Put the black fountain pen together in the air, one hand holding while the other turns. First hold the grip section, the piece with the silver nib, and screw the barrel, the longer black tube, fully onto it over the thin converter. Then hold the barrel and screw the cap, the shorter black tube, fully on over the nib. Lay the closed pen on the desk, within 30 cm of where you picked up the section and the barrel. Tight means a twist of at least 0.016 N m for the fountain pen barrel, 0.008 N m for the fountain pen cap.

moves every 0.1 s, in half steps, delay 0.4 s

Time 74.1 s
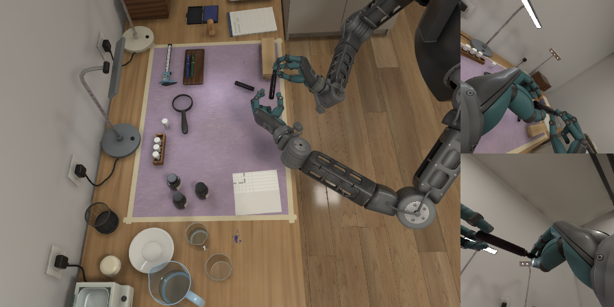C562 R520748458402501518503402521008t515534624i523555626m506558624r490543556e602776528 L513745430520507598597482482036t515478624i523428626m507428625r490460566e605748333

L498498500477492382500
L498500502477492382500e423456556
L500500502477492382500
L500498502479494404500
L500498502488498447500
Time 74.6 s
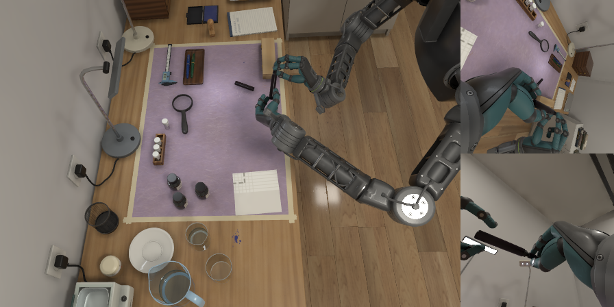C562 R520748458402501518503402521007t515534624i523554626m506558624r490543556e602776528 L513745429519506598535406499036t515478624i523428626m507428625r490460566e591731335

L502500502497500482500
hold
hold
L497500493t500504500i500496500m500495500
L495500483
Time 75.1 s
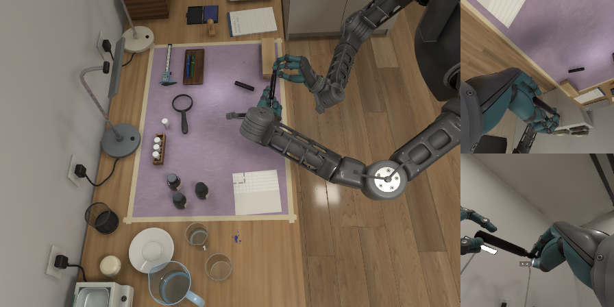C562 R520748458402501518503402521007t515534624i523554626m506558624r490543556e602776528 L513745429519507598472405512036t515478624i523428626m507428625r490460566e579725346

L495498474
L497500476502498500500
L507508484506492501500
L517516495513488502500t500496500i500504500m500504500
L517514505511490502500t501495500i500503500m499502500r500500499
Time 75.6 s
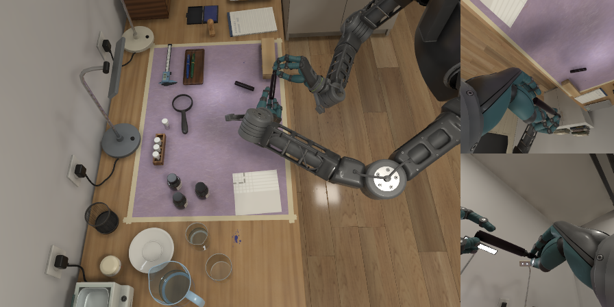C562 R520748458402501518503402521007t515534624i523554626m506558624r490543556e602776528 L513745427519507598472405512042t515481624i523424626m507424625r490460566e579725345

L509506513t500497500i500504500m500504500r500500501
L502500520t500497500m500501500r500500499
L500500522t500501500i500501500m500499500r500500501
L504500522t500497500i500502500m500501500r500500499
L503500518t500501500i501500500r500500501
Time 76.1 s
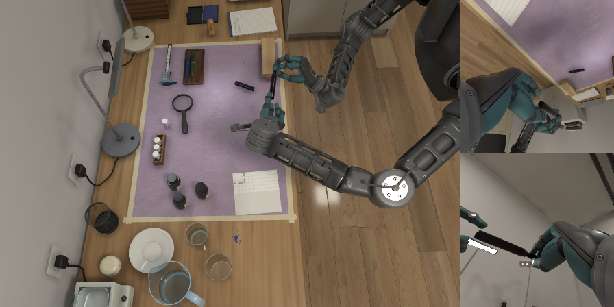C562 R520748458402501518503402521007t515534624i523554626m506558624r490543556e602776528 L515747425512501599472404504037t515478624i523427626m506426625r490460565e584728340

L502500512
Li500499500
hold
Lt500496500i500506500m500504500
Rt504514496m500497499
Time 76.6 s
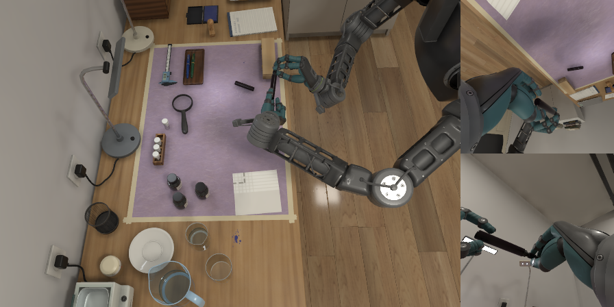C562 R520748458402501518503402521007t515534624i523554626m506558624r490543556e602776528 L515747430512501599472404504034t515477624i524429626m506428625r490460566e583729342

Lt500496500i500506499m500504500
Lt500496500m500504500
Li500502500
Lt500501500i500500501m499500500
Lt500497500i500502500m500501500r500500498
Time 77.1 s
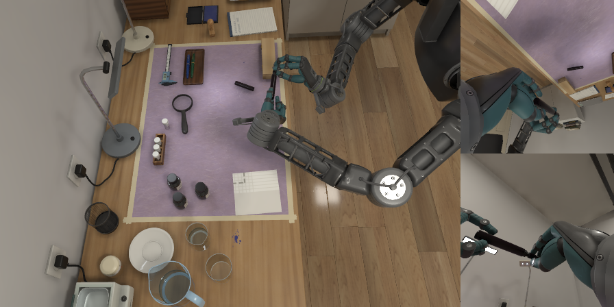C562 R520748458402501518503402521008t515534624i523554626m506558624r490543556e602776528 L515747430512501599472404504027t515475624i524434625m506432625r490460566e583729342

Lt500499500i500501500r500500499
Lt500496499i500501499m500502499r500500498
Lt500499500m500501500r500500501
Lt500496500i500504500m500504500
Lt500497501i500503501m500503501
Lt500497500m500504500
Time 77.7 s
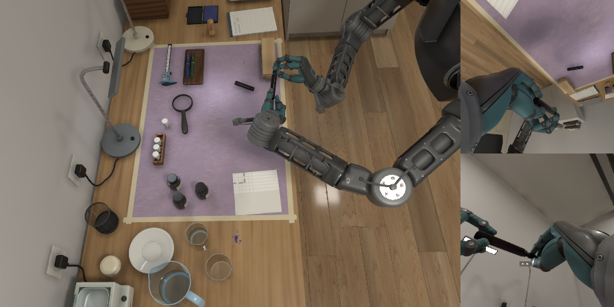C562 R520748458402501518503402521008t515534624i523554626m507558624r490543556e602776528 L515747430512501599472404504020t515471624i524436625m506435625r490460565e583729342

Lt500501500i500505500m500504500
Li500501500m500505500
Lm500505500
Lm500505500
Lt500495499i500504499m500501499
